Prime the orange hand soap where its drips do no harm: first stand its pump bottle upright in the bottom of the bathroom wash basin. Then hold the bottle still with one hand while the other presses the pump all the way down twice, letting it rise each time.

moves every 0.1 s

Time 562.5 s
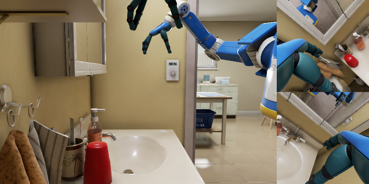C507 R524479509500600500401500515096t515488623i521606624m504606625e607474545 L512472392500600500599500485096t515512623i521394624m504394625e550454311

R501499499 L501499499
R499504495499502502500
R496511488497506504500
R492521478494512507500
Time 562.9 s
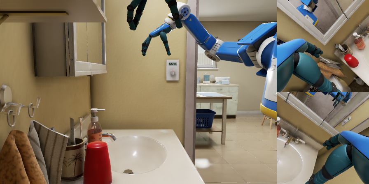C507 R522482506496600497402497521096t515488623i521606624m504606625e607475545 L512471392500600500599500485096t515512623i521394624m504394625e550454311

R487531469491518510500
R484538463489521513500
R483541461488522514500
R483542460488522514500
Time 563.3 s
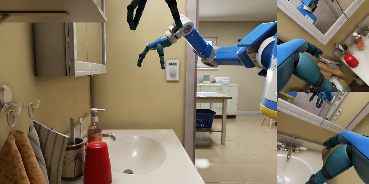C507 R514498492477596486414486550096t515488623i521606624m504606625e602483544 L512471392500600500599500485096t515512623i521394624m504394625e550454311

R483542459488522514500e463542482
R483541458488523514500
R483542458488523514500e459539471
R483541459489523514500e459522469
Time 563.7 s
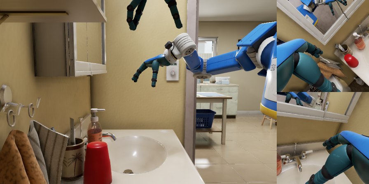C507 R506515475454587482438483576096t515488623i521606624m504606625e586499535 L512472392500600500599500485096t515512623i521394624m504394625e550454311

R483541458489523514500e458510468
R483541458488523514500e456504462 L502499499
R482542459488522514500e456503455
R481544461489522514500e457500450
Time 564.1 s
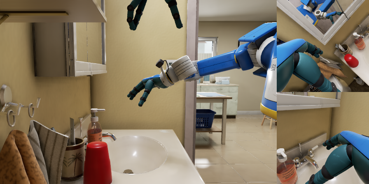C507 R497532458433573487468487594096t515488623i521606624m504606625e568503520 L512472392500600500599500485096t515512623i521394624m504394625e550454311

R480545464489521514500e461501445
R477546473490519512500e470504449
R475546485491516509500e481509458
R478539494493512507500e488508468
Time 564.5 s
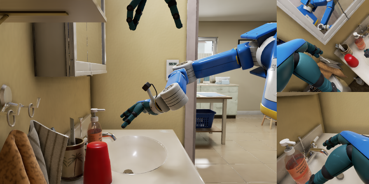C507 R486551449420560498495497600096t515488623i521606624m504606625e556504500 L512472391500600500599500485096t515512623i521394624m504394625e550454311

R484528499495508505500e491501477
R491515501497504503500e495499487
R497506502e498499495
hold
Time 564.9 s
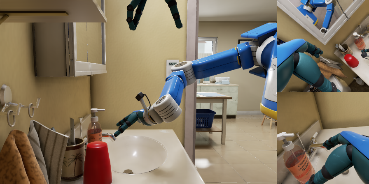C507 R483556449418557500500500600096t515488623i521606624m504606625e553505493 L512472391500600500599500485096t515512623i521394624m504394625e550454311

hold
hold
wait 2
R502498501
hold
